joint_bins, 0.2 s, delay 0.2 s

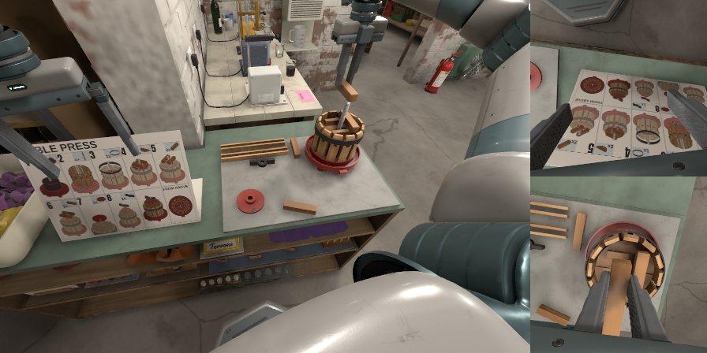R joints 120 63 -108 81 -79 101 33, 596 -547 313, 0 -1 -100, -28 -96 1, 24. L joints 112 35 -88 111 -68 97 -103, 519 144 334, 0 0 -100, 0 100 0, 128. Torso joints 668. Base. Camera 124 -34 609, 58 -28 -76, -44 -90 0

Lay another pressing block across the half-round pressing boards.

118 130 126 132 124 116 130 0 128 128 128 128 128 128 128 255 128 128 128 128
